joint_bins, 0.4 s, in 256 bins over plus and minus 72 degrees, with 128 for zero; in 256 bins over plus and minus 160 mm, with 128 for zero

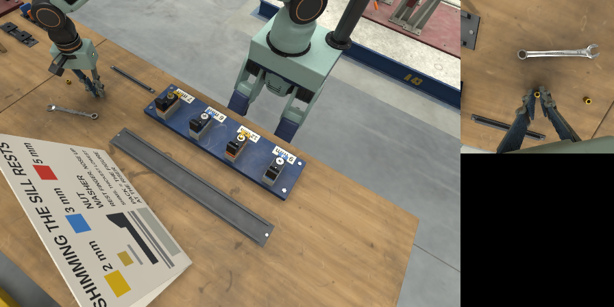R joints 46 59 5 62 -5 59 -76, 494 -448 21, 0 0 -100, 57 -82 0, 12. Torso joints 381. Base. Camera 752 194 689, -43 -20 -88, -55 83 8

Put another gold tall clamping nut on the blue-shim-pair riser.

128 113 132 144 125 127 117 15 128 128 128 128
